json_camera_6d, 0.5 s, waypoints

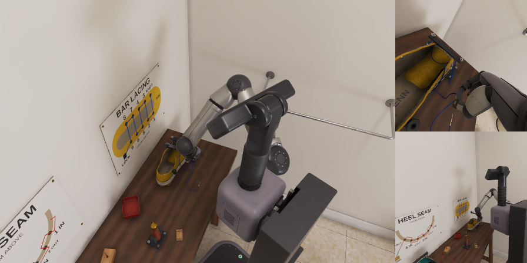R -35 132 1243, -16 74 65, 53 -49 70, 0, tips 15 34 91, 16 41 91, 5 38 53, -8 36 47. Base. Camera 1098, 0 -69 -73
{"arm": {"position": [-0.035, 0.132, 1.243], "rotation": [-0.833, -0.456, 0.314, 0.529, -0.487, 0.695], "gripper": 0.000, "thumb": [0.015, 0.034, 0.091], "index": [0.016, 0.041, 0.091], "middle": [0.005, 0.038, 0.053], "ring": [-0.008, 0.036, 0.047]}, "base": [0.000, 0.000, 0.000]}

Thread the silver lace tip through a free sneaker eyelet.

{"arm": {"position": [-0.035, 0.132, 1.243], "rotation": [-0.833, -0.456, 0.314, 0.529, -0.487, 0.695], "gripper": 0.000, "thumb": [0.017, 0.049, 0.081], "index": [0.020, 0.028, 0.081], "middle": [0.005, 0.038, 0.053], "ring": [-0.008, 0.036, 0.047]}, "base": [0.000, 0.000, 0.000]}
